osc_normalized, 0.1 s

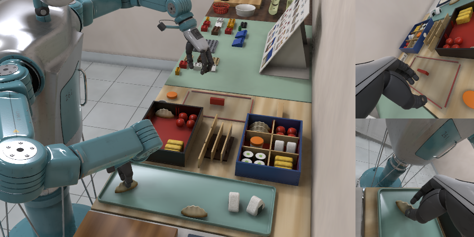R 352 -249 836, 0 0 -100, -54 84 0, 7, tips 15 31 124, 16 62 125, 6 44 74. L 529 259 911, 0 0 -100, -77 64 0, 40, tips 15 -20 124, 21 -74 125, 4 -74 125. Base. Camera 550 -1079 1590, -6 83 -55, 100 6 -1

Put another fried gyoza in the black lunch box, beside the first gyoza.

[0.000, 0.000, 0.000, 0.000, 0.000, 0.000, 0.97, -0.001, 0.038, 0.000, 0.000, -0.033, 0.000, 0.000, 0.000, 0.000, 0.000, 0.000, 0.000, 0.000, 0.000, 0.000, 0.17, 0.000, 0.000, 0.000, 0.000, 0.000, 0.000, 0.000, 0.000, 0.000, 0.000, 0.000, 0.000]
